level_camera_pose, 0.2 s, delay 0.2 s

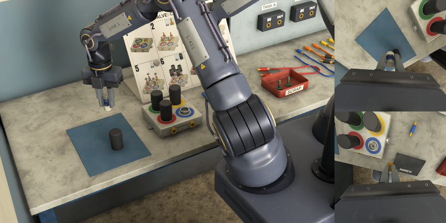R 97 714 1172, 0 100 0, 68 0 73, 7. L -225 718 1090, 0 100 0, 96 0 -28, 23. Base. Camera 860, -3 57 82, 100 5 0
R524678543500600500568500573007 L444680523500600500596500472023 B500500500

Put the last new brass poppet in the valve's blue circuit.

R505684541500600500565500576000 L444680523500600500596500472000
